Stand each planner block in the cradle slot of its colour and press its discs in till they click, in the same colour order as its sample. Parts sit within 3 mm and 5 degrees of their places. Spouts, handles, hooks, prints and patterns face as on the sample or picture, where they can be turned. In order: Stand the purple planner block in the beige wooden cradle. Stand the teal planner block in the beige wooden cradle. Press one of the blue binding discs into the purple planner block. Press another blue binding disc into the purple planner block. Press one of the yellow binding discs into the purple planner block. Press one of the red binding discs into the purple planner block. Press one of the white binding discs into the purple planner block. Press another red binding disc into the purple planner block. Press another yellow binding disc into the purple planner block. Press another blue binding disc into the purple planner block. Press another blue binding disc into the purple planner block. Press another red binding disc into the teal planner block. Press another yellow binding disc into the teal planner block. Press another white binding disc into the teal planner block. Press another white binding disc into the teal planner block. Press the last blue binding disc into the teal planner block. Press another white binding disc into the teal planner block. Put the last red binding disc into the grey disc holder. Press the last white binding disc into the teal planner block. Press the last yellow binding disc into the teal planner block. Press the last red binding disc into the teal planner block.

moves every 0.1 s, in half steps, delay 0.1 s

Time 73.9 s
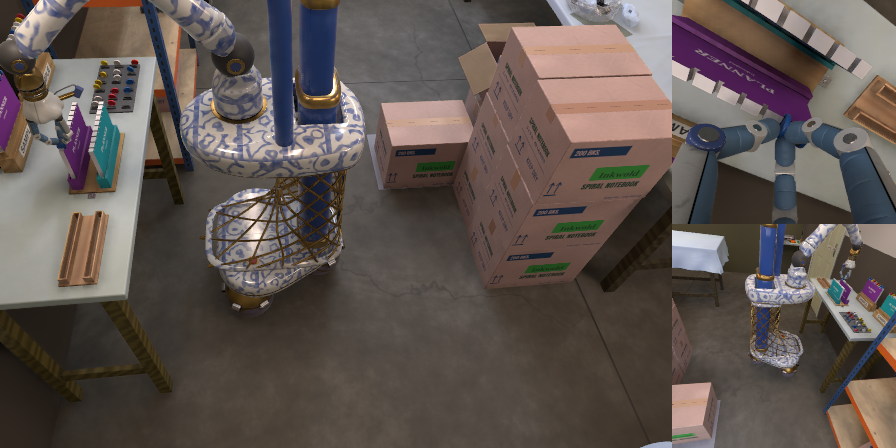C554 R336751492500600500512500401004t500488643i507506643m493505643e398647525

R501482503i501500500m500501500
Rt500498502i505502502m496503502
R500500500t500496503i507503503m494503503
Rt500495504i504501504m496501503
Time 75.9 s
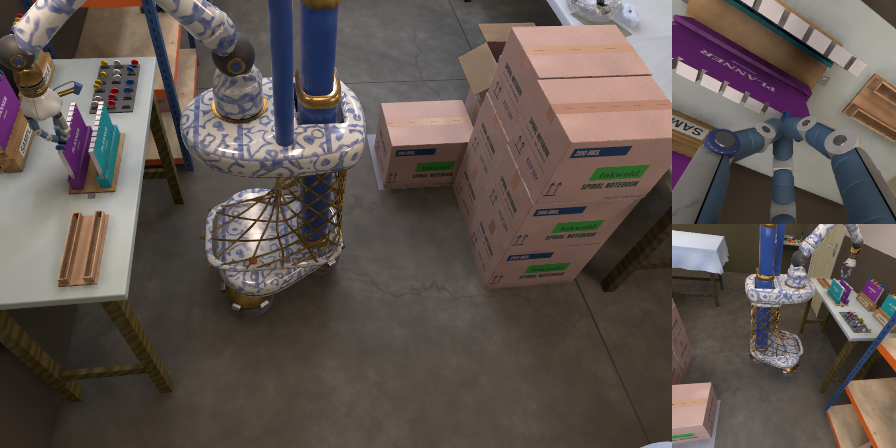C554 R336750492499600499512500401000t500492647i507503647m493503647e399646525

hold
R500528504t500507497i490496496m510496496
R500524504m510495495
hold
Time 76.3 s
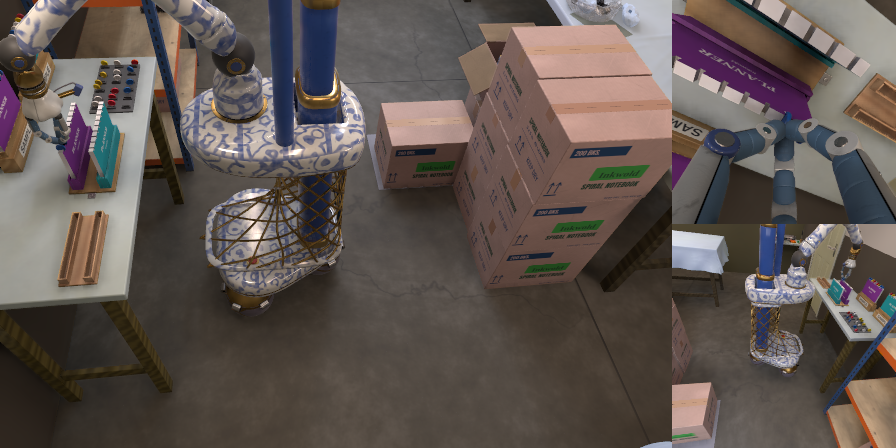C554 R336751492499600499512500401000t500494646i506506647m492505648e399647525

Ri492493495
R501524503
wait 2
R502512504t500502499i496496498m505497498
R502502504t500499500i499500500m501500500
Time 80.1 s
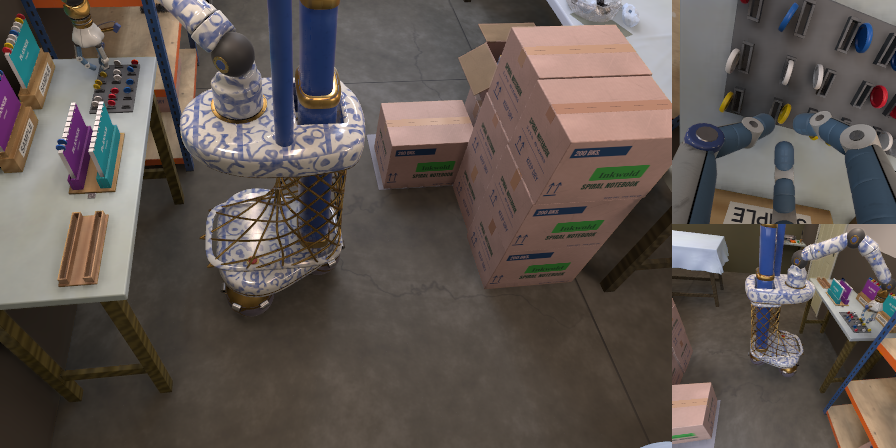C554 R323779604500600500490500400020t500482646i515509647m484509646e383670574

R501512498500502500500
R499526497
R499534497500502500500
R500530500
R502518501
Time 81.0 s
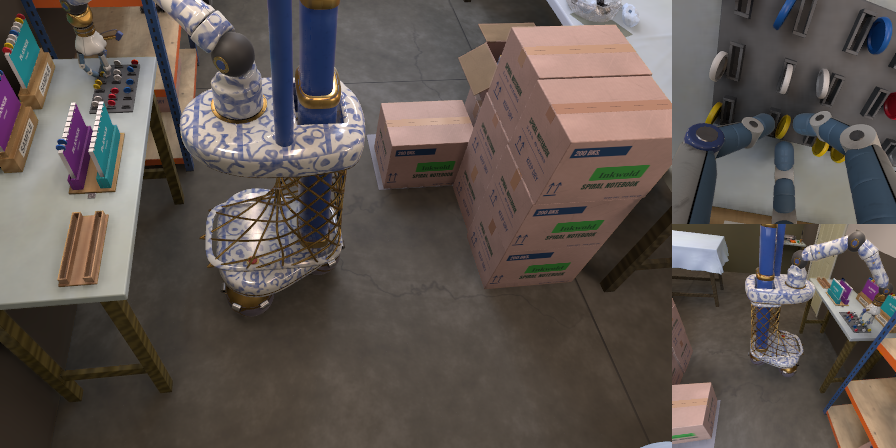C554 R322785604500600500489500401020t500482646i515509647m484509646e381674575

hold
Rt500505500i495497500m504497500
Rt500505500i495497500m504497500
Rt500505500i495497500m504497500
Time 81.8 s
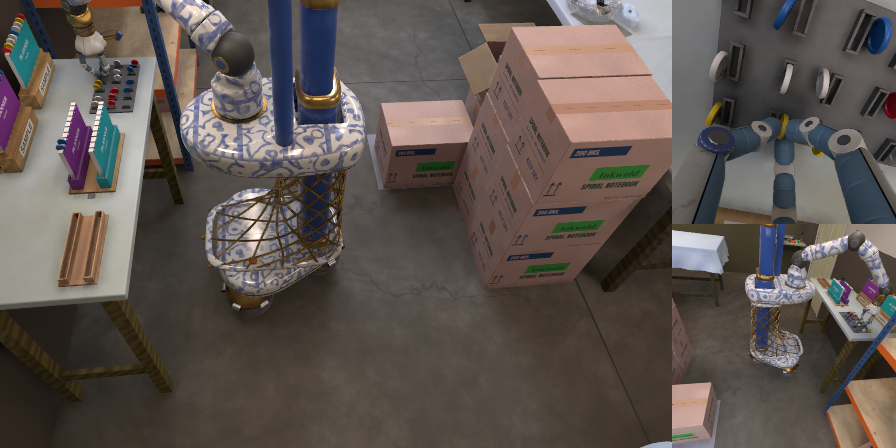C554 R322785604500600500489500401002t500490646i505505645m492505645e381674575

R500498500i469479468m531480469
R500482500t500525483i474482476m527483476
R501460498t500521487i476485480m522485481
R504434481
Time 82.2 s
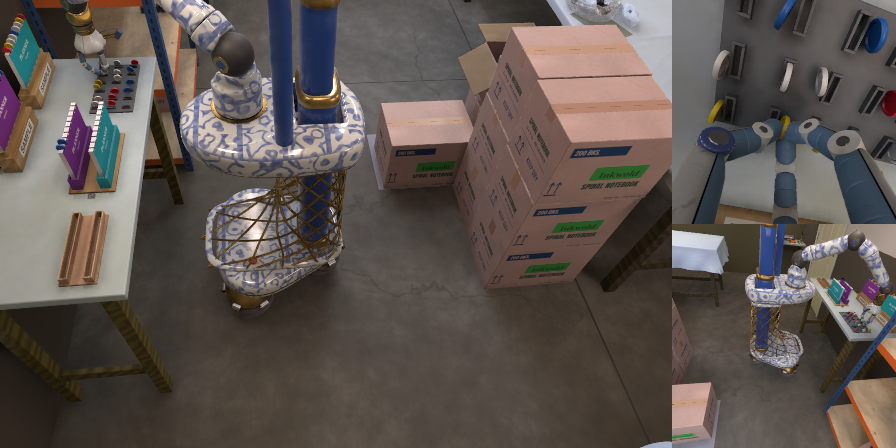C554 R322783604500600500489500401000t500491645i505505644m494505644e382673575

R505422459500498500500
R510430427500496500500t500522486i475483478m524484479e524440449
R513448406498494499500t500525483i472482473m527482475e522444441
R512458394498492499500t500528480i469480469m530481471e522450441
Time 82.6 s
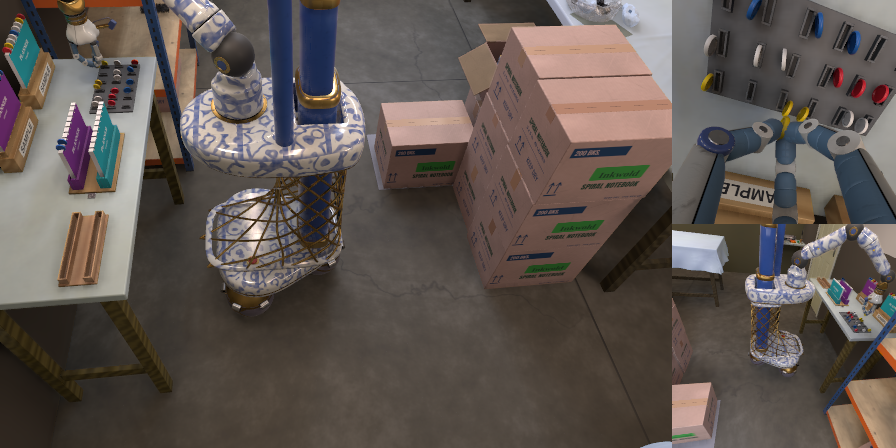C554 R324769593499600501491500400000t500491645i505505644m494505644e387663568

R513458392498492499500t500529479i468480467m531480469e525454445
R513460392501492498500e527460449
R514460391501494498500e529464450
R513460392498494499500e528468451
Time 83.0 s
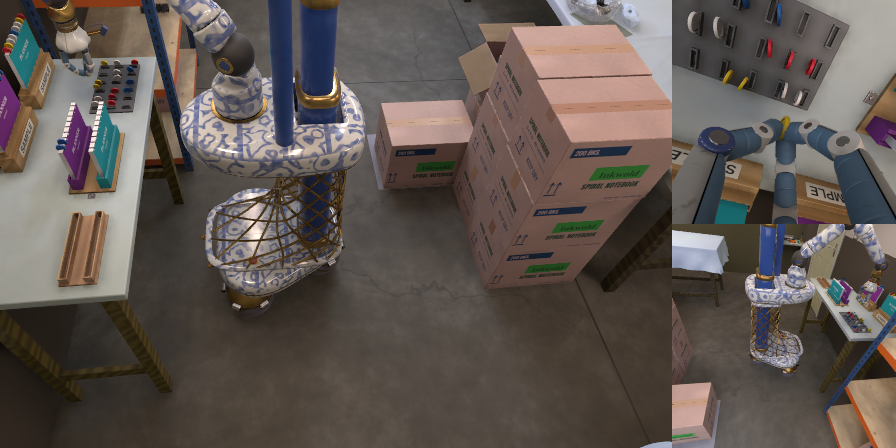C554 R327760571499600501497501400000t500491645i504505644m494505644e392653556

R513458392498492499500
R513460392498492499500t500527481i470481470m529481472
R514462391498492499500t500524484i473482475m526483476
R513470390498494499500t500522486i475483478m524484479
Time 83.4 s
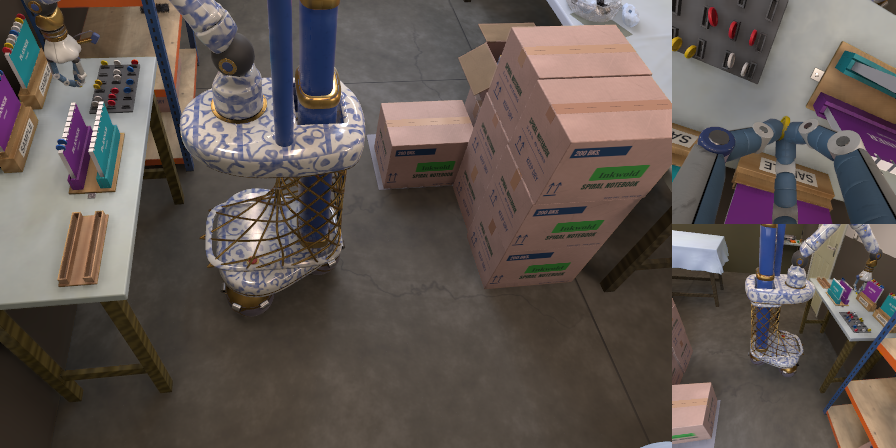C554 R329752548499600500502500400000t500491645i504505644m494505644e398646546

R514478388501494498500t500521487i477484480m523485481
R514488388500494500500
R515492386500492500500
R515494386498492499500
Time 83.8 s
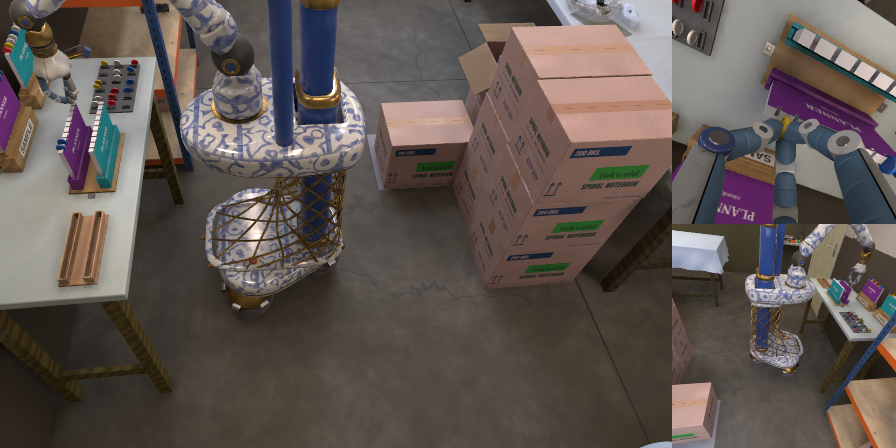C554 R332748524499600501506501400000t500491645i505505644m494505644e401643538

R514494388498492499500
R511496400498494499500
R509498420500496500500
R507512448
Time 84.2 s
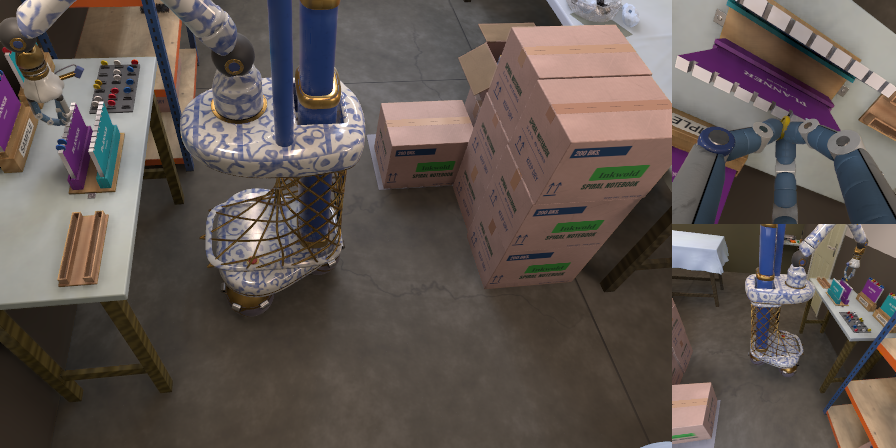C554 R335747502500600500511500401000t500491645i505505644m494505644e401644530

R504522472499498502500
R501518491
hold
hold
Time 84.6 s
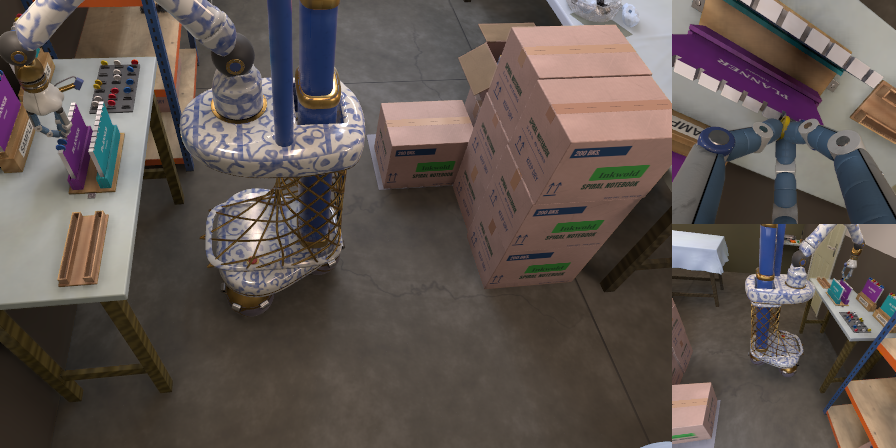C554 R336750497499600500513500401000t500491645i505505644m494505644e400646527

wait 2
R499502502
R499504502
R499510502
R499516502
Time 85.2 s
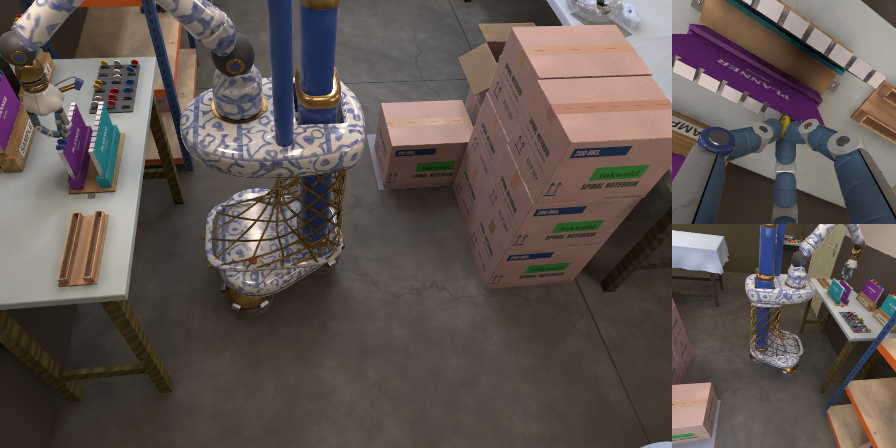C554 R335751497499600500512500401000t500491645i505505644m494505644e399646527

R500520500
R500520500
R502518501t500521487
R502524501t500524484i473483475m526483477
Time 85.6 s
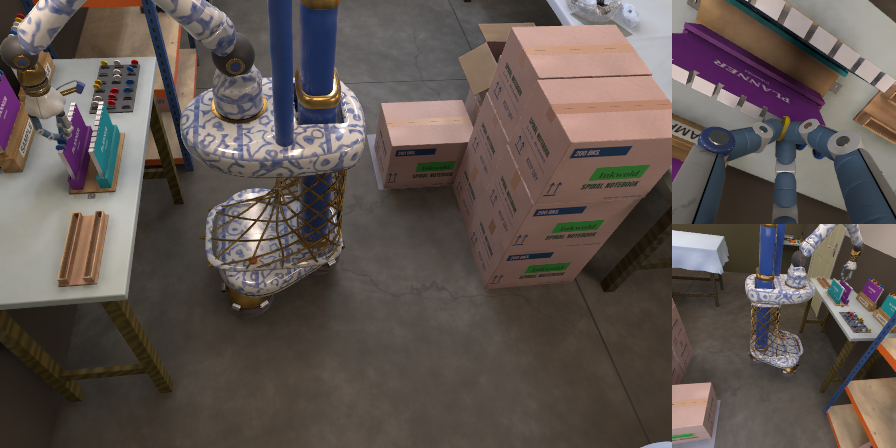C554 R335753497499600500512500401000t500491645i504505644m494505644e398647527

Rt500526481i471481471m529482472
Rt500528479i468479467m531480468
hold
Rm531480469
hold
R500512500
R500506500t500522486i475483477m525484478
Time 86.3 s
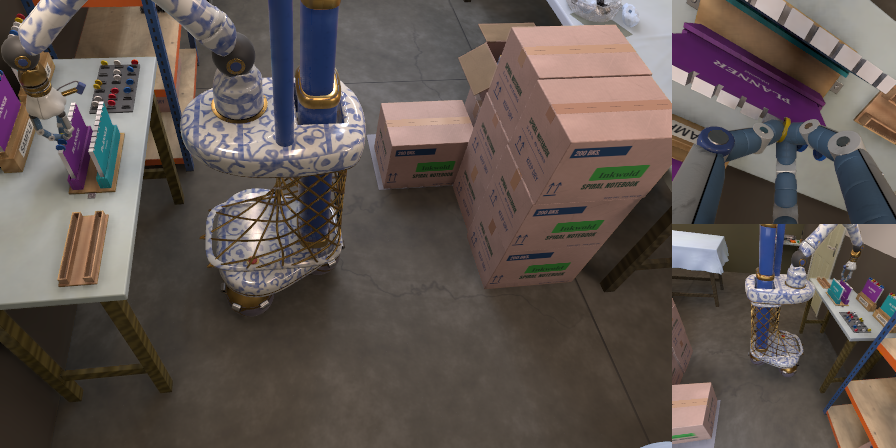C554 R335754497499600500512500401000t500492644i504505644m494506644e398647527

R500504500t500508496i490493494m509494494
Rt500499500i500500501m499500500
Rt500499500i501500500m499500500
Rt500499499i501501499m499500499
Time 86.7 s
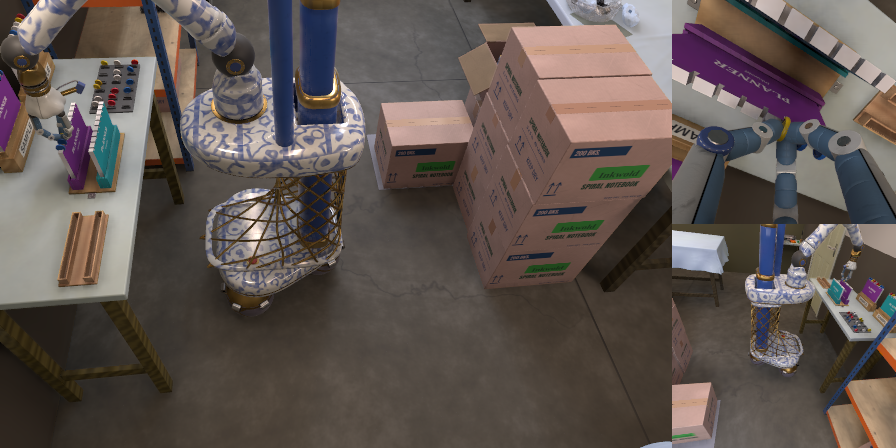C554 R335753497499600500513500401002t500490645i505506645m493506644e398647527

Rt500498499i502501499m499500499
Rt500497500i503501500m498501500
Rt500496500i503501500
Rt500496501i504501501
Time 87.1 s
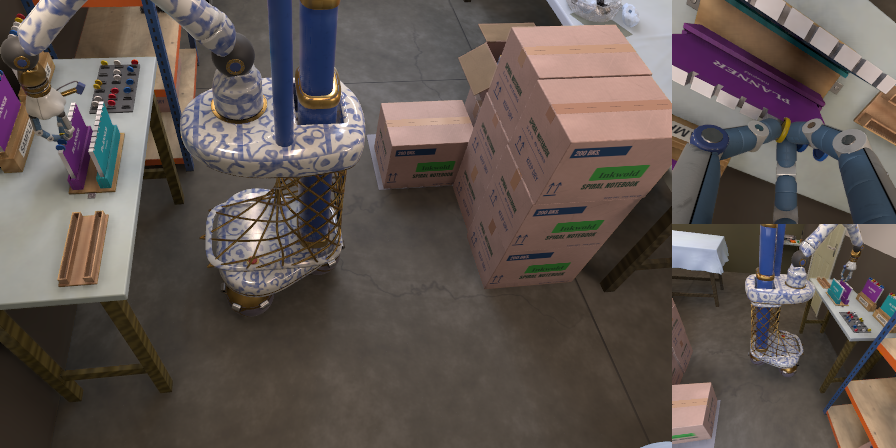C554 R335754497499600500513500401006t500488644i506507644m491508644e398647527

R502494501i503502501
R502488501i503502501
R502490501t500500501
Ri503501500m498500500
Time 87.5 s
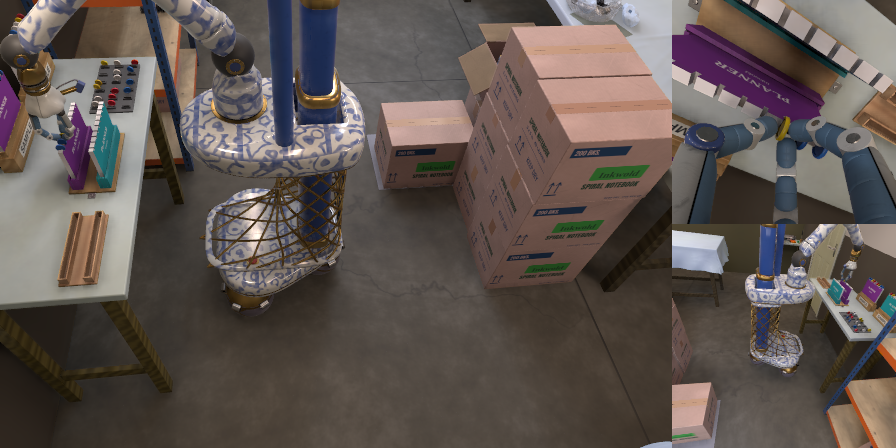C554 R335752497499600500512500401011t500485645i510508644m490508644e398647527

Rt500499501i504500501m497500501
Rt500501501i501498502m499498502
Rt500502501i500498502
Rt500503501
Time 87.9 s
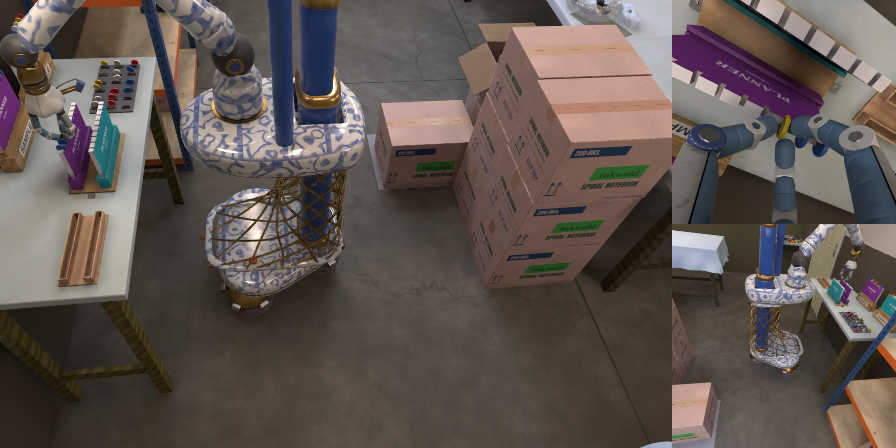C554 R336752497499600500512500401013t500485646i513508646m488507646e399646527

Rt500504500i496497500m503498500
Rt500504500i496497500m499500500
Rt500505500i496497500
Rt500504498i493496496m507496496
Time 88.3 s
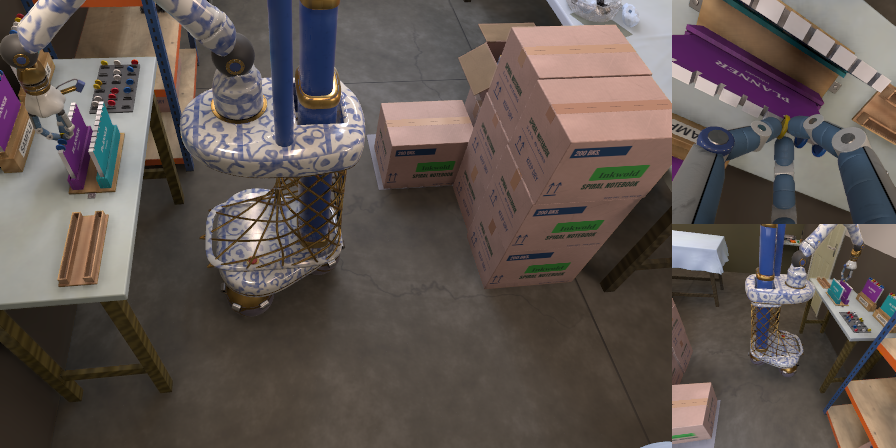C554 R336752497499600500512500401008t500489647i510506647m489507647e399646527

R500500500t500516490i478487484m523487485
Rt500526480i467480469m534480470
Rt500529477i468479467m534479467
R500502500t500530478i470479469m532479468
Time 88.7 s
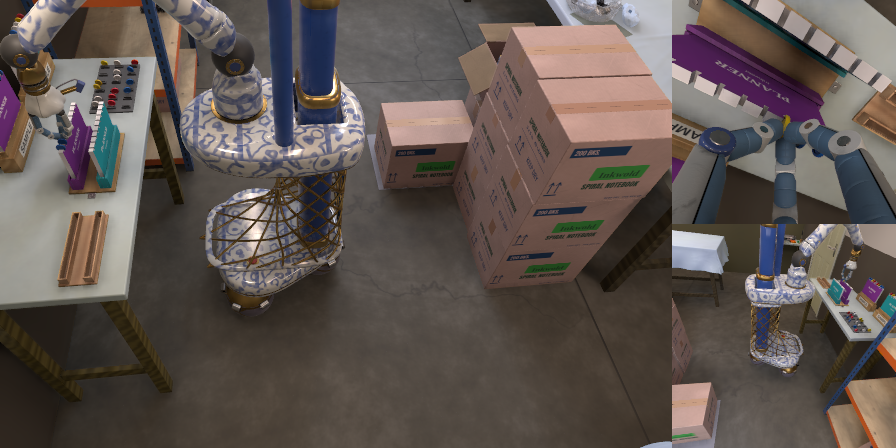C554 R336752497499600500512500401000t500491645i504505644m494505644e399647527

R500508500t500529478
R500512500m532479467
R502518501m532479468
R500522500t500528479i469479468
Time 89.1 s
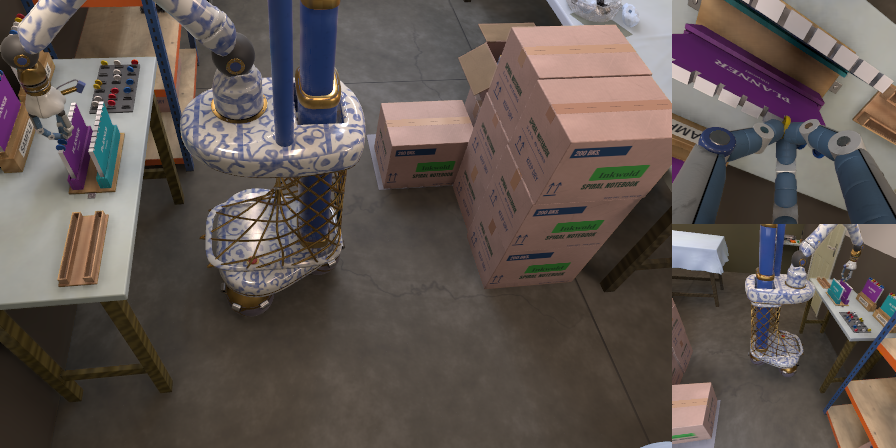C554 R335753497499600500513500401000t500492645i504505644m494506644e398647527

R500524500
R500524500i469479468
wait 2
R500514500
R500506500t500521486i475483478m525483478
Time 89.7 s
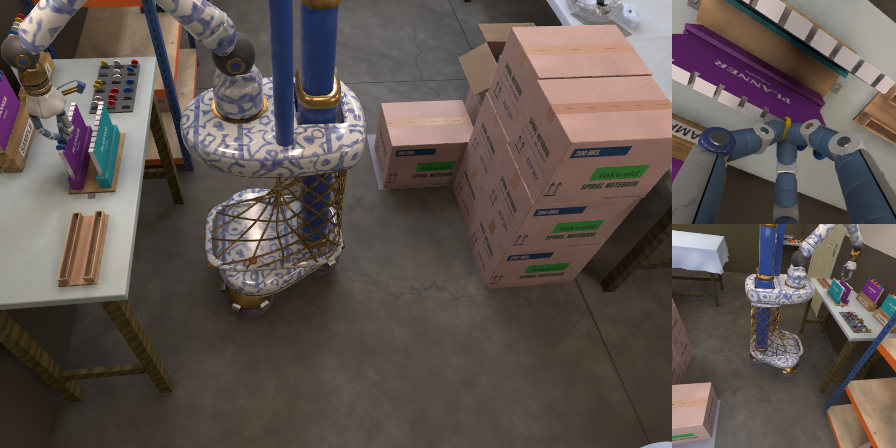C554 R336753497499600500513500401000t500492644i504506644m495506644e398647527

R500504500t500508496i490493494m510493494
Rt500499500i500500501m500500501
Rt500499500i501501500m499501500
Rt500499499i501501499m499501499
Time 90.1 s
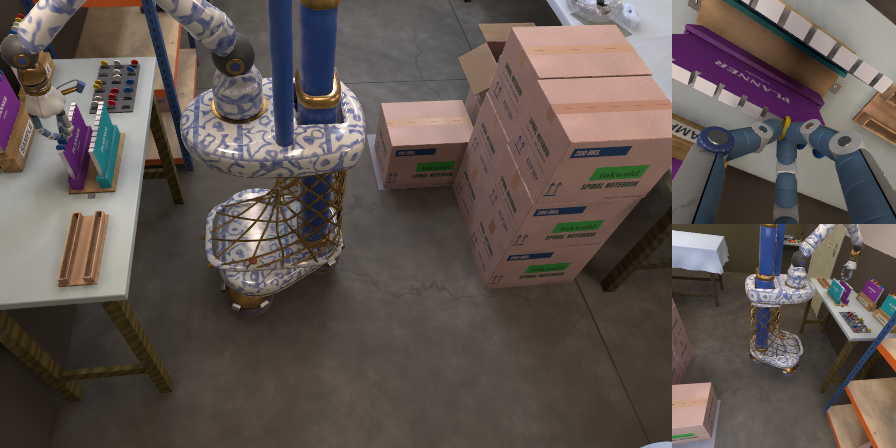C554 R336753497499600500513500401003t500490645i506507645m493507645e398647527

Rt500499500i501501499m499500499
Rt500497499i502501499m497501499
Rt500496500i502501500m498501500
Rm498501500
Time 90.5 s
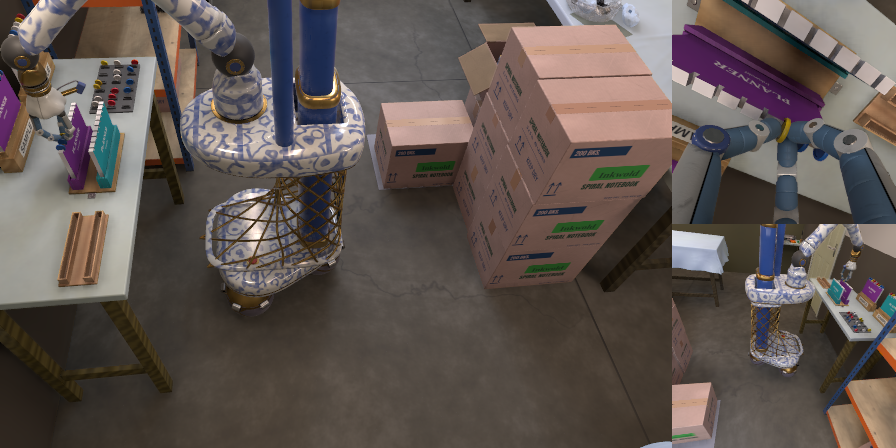C554 R336754497499600500512500401007t500488644i507508644m491508644e398647527

Rt500499500i502501500m499500500
R500496500t500501500
R500482500
R501464505i502500500
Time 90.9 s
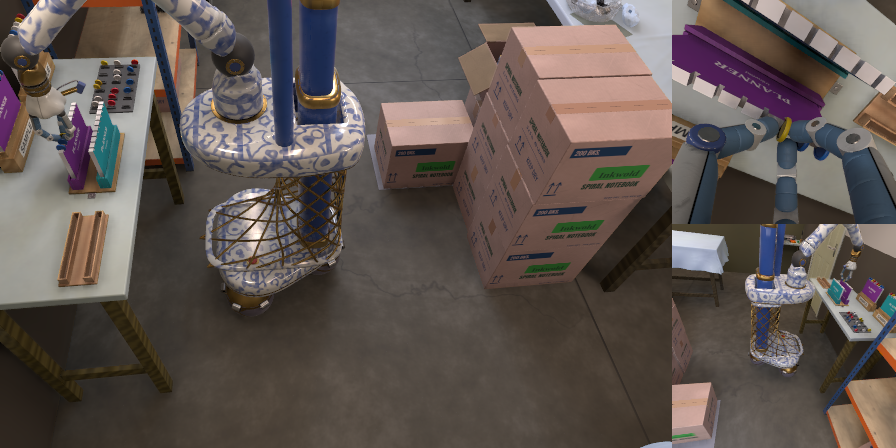C554 R336753497499600500512500401010t500486644i509509644m490509644e398647527

R502462533500498500500t500498501i504500501m497500501
R501472567500494500500t500497502i505500502m496500502
R503490596499492497500t500496502m496500502
R502506609499492497500i503500501m497500501
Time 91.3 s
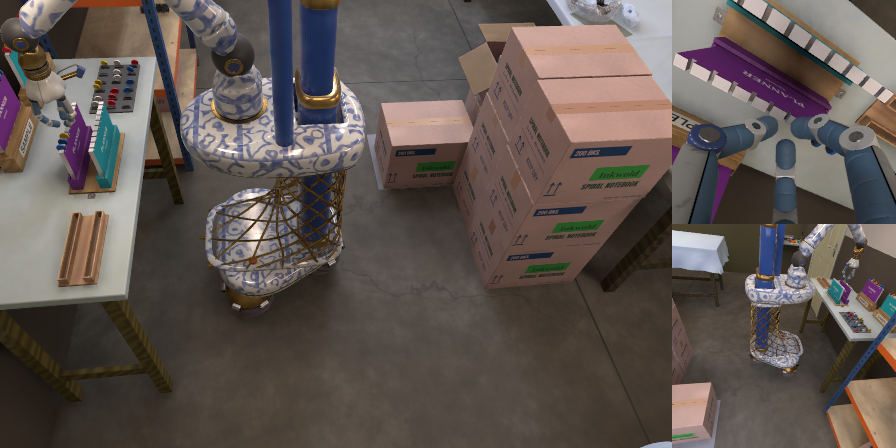C554 R336746507499600500515500401015t500485646i513509645m487509645e402644531

R502514617500492500500i502500501m498500501
R503518615500490500500t500499500
R504524613500490500500
R501532611501492498500
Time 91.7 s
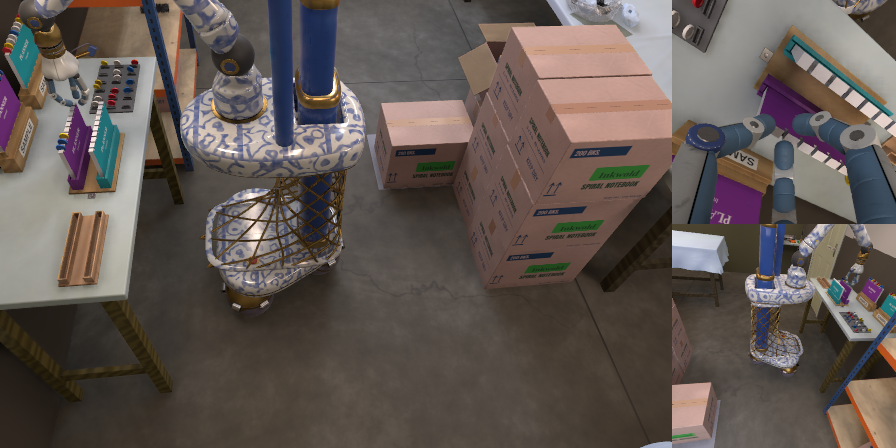C554 R336749531500600499522499402019t500483646i515509646m485509646e404642540

R501540607503492499500
R502546605502490501500
R503552603500490500500
R502554605500492500500
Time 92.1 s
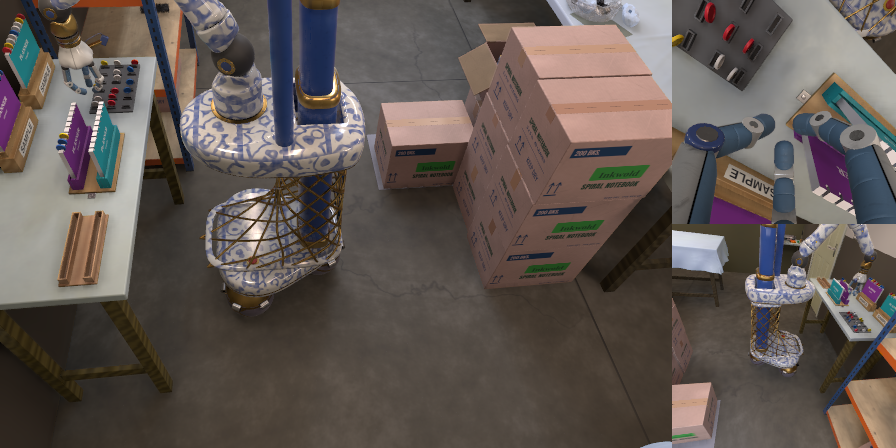C554 R337758553500600500528500404019t500482646i515509647m485509647e401644548

R500552604502492501500
R501552602502492501500
R504550594500490500500e476532546
R502546582500492500500e479532541
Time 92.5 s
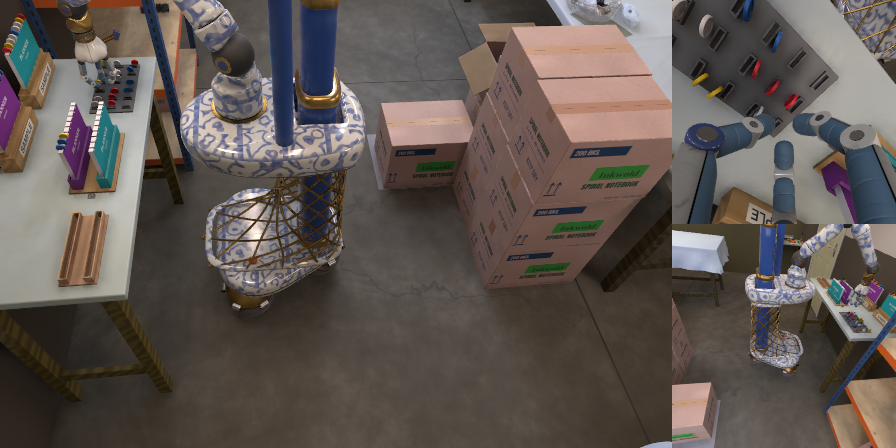C554 R337770575500600500534500406019t500482646i515509647m485509647e396650560

R501542554
R500538528502498501500
R499524509
hold
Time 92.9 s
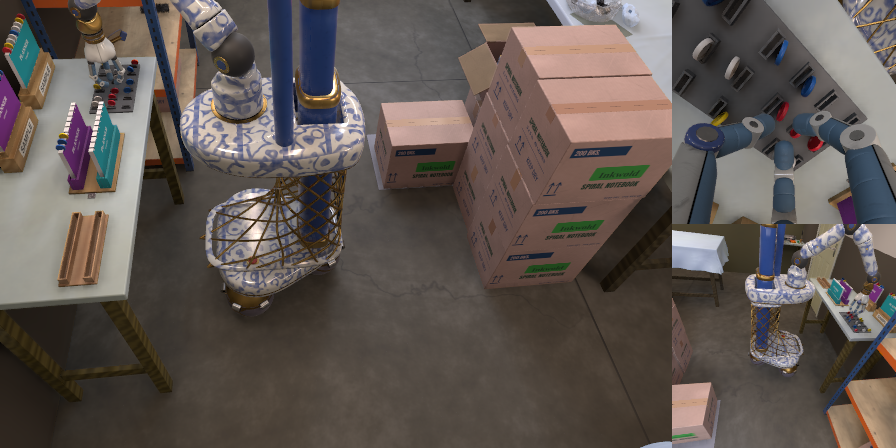C554 R337778585500600500537500407019t500482646i515509647m485509647e392657567

hold
hold
hold
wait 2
R500514500
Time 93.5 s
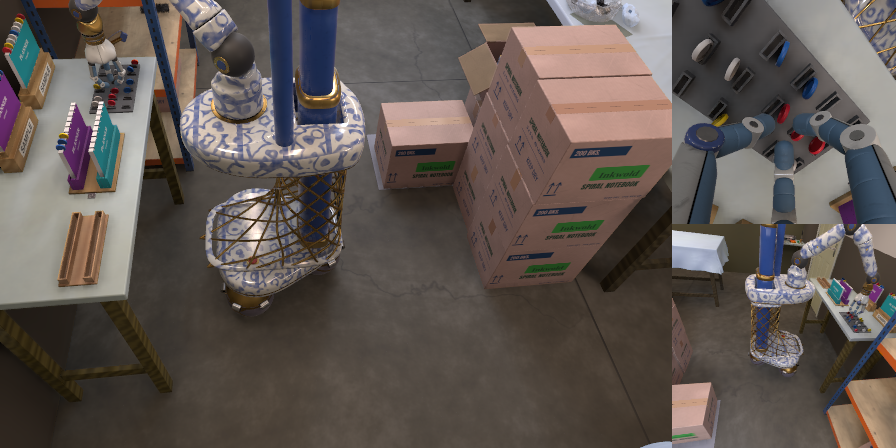C554 R337778585500600500537500407019t500482646i515509647m485509647e391657567

R500528500
R500534500
R498530499
R501518498
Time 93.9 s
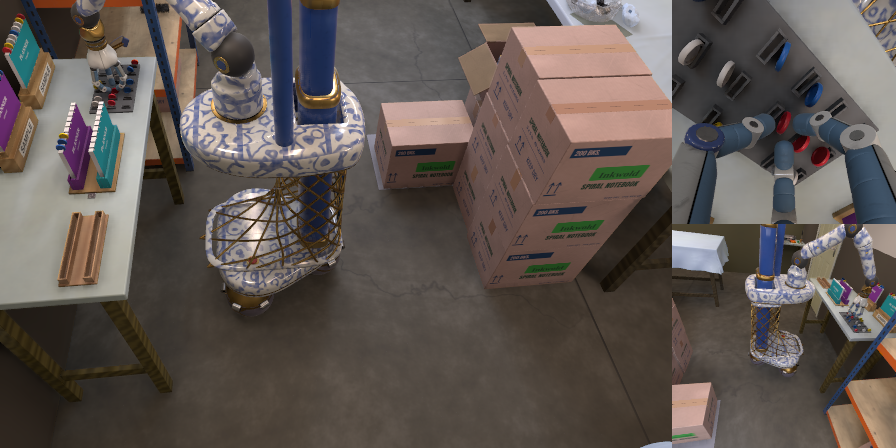C554 R337784585500600500537500407019t500482646i515509647m485509647e389660568

hold
hold
Rt500502500i498499500m502499500
Rt500504500i496498500m504497500
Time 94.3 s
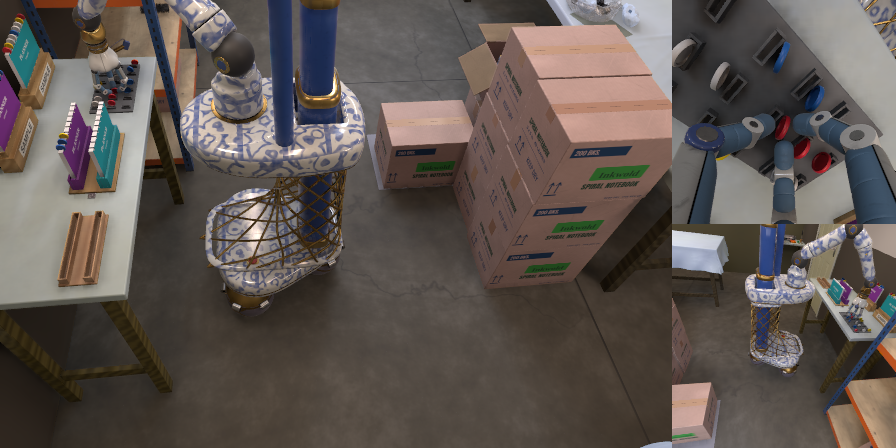C554 R337785584500600500537500407019t500482646i515509647m485509647e388661568

Rt500504500i496498500m504497500
Rt500504500i496498500m505497500
Rt500504500i495497500m505498500
Rt500504500m505498500
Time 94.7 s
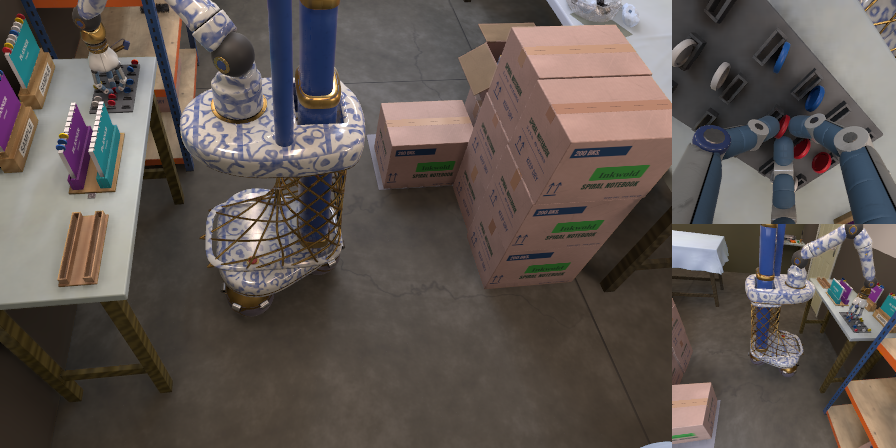C554 R337785584500600500537500407009t500487646i511506647m489506647e388661568

Rt500499500i495497500m501500500
Rt500511494i486492491m515490490
Rt500523485i473484477m528482476
Rt500532476i467480464m535478463
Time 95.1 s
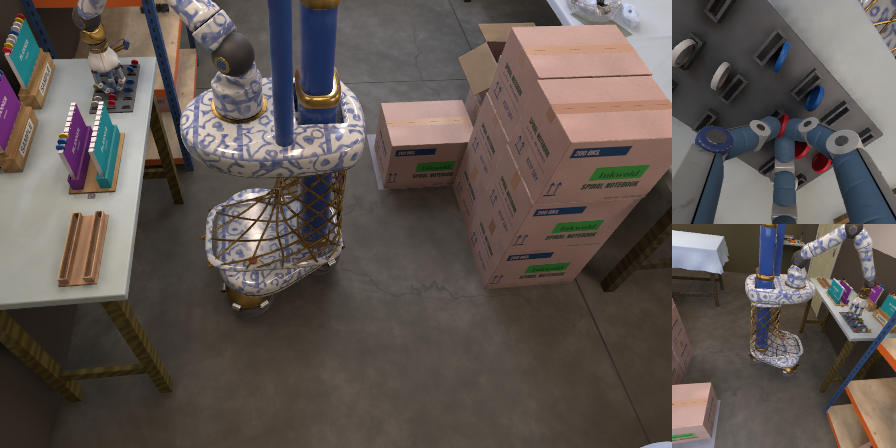C554 R337785584500600500537500407001t500489646i506504646m494504646e388661568

R500498500t500531477i469481467m534480465
R500482500t500525484i472483474m529483473
R499460497t500521488i476485480m525485479
R498434483500502500500t500521487i476485479
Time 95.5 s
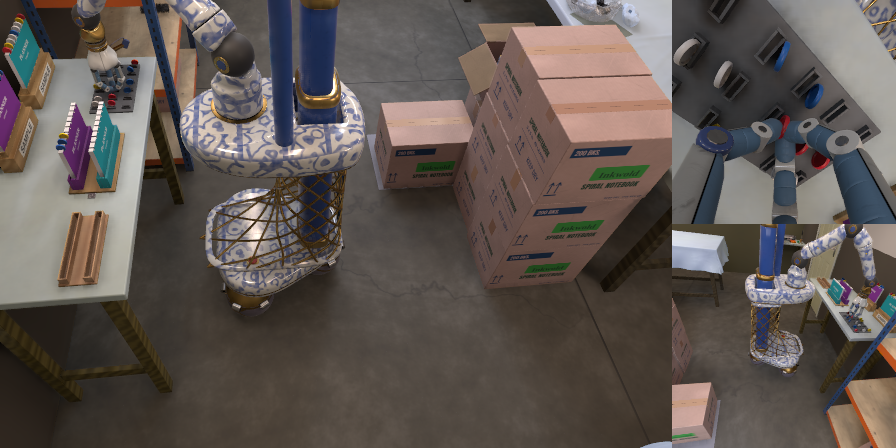C554 R337783584500600500537500407000t500490645i505504645m495504645e389660568

R499420462500504500500
R499424433500506500500t500523486i475484477m526484477
R499436409500508500500t500526483i472483473m529482472
R498444400498510499500t500528480i469481468m532480468
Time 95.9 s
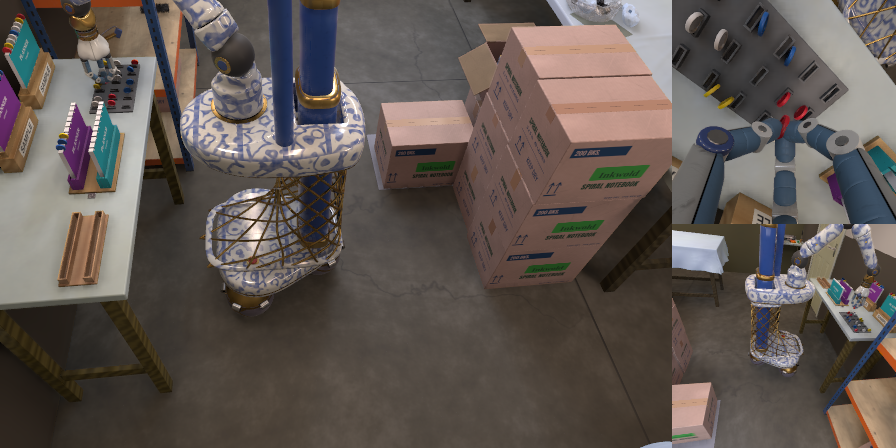C554 R337768574499600500534501406000t500490645i505504645m495504645e395651561

R499448398498510499500t500529479i468480466m533480466
R499448398501510498500
R496450394501510498500
R496454394498510499500t500527481i470481469m531481469
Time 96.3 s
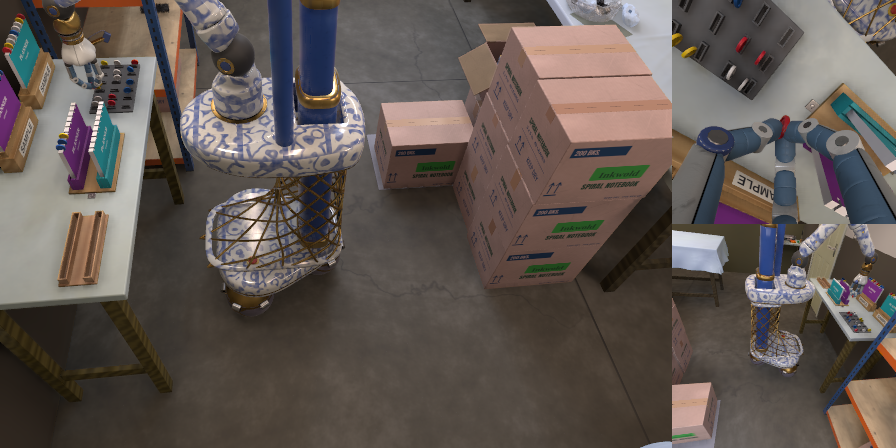C554 R336757553500600501527501404000t500490645i505504645m495504645e401645550

R497460392498510499500t500528480i469481468m532480468
R496466390500510500500t500529479i468480466m533480466
R496474387500508500500t500526482i470482471m531481470
R497482385500508500500t500522487i475485478m526484478
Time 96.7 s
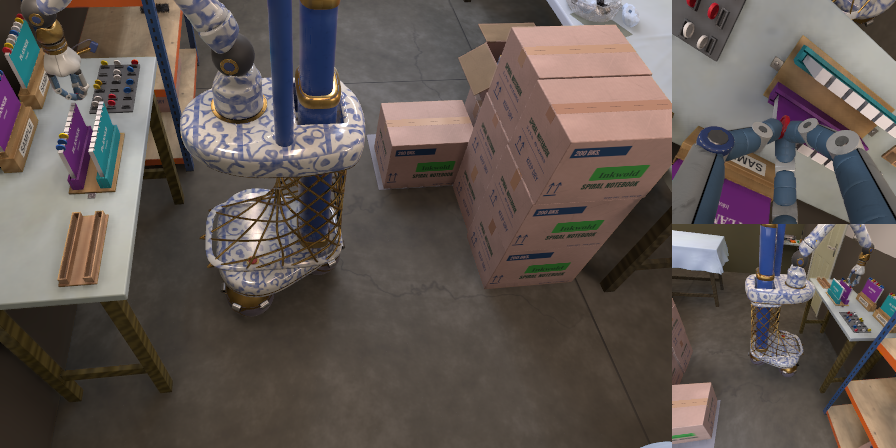C554 R336749530500600501520501402000t500490645i505504645m495504645e404642541

R497490388498508499500t500521487i476485479m525484479
R497494401497508501500
R499498421499508502500
R499510449
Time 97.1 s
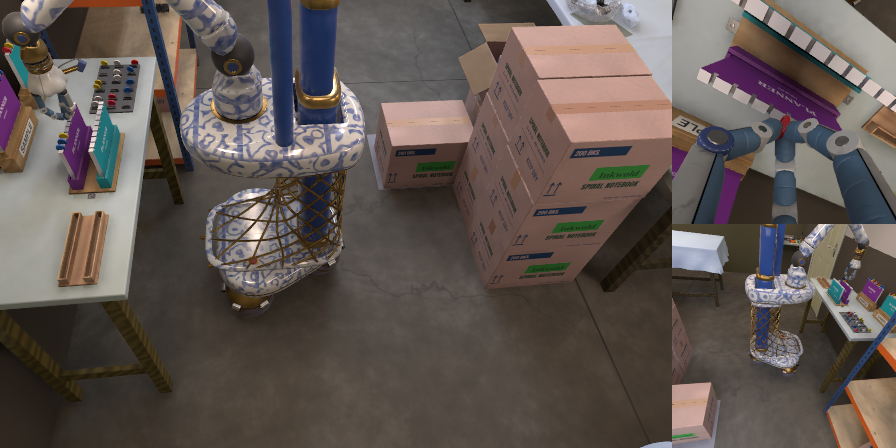C554 R335746508500600500514500401000t500490645i505504645m495504645e402643533

R499522474
R498518492498500499500
hold
hold
